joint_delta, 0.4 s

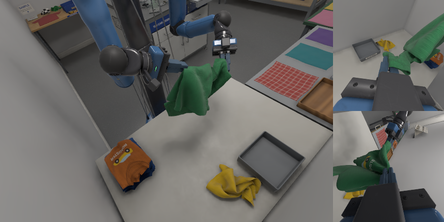R joints 15 7 132 70 -111 -135, 436 -109 456, 23 85 -48, 13 46 88, 4. L joints 2 -15 131 41 -70 -43, 465 93 338, 64 -59 -49, -68 -74 0, 7. Torso joints 839. Base. Camera 790 -385 796, -56 28 -78, 61 78 -16

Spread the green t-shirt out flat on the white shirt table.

R521470494476511463502 L538566542543376520501 B500500500
